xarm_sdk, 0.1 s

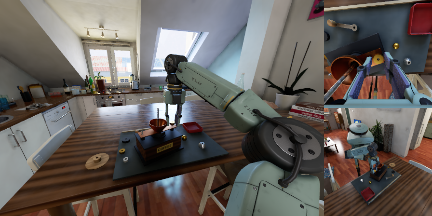R 701 75 131, 3 3 -100, 39 -92 -1, 32. Base. Head 13 19. Camera 247 21 352, 92 21 -32, 22 -97 0
arm.set_servo_cartesian([701.0, 75.2, 131.1, -179.2, -1.9, 23.0])
arm.set_gripper_position(223)
base.move(0.0, 0.0, 0.0)
head.move(12.9, 19.0)

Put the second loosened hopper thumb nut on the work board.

arm.set_servo_cartesian([701.4, 74.3, 131.3, -179.3, -2.4, 30.0])
arm.set_gripper_position(98)
base.move(-0.1, 0.1, 0.0)
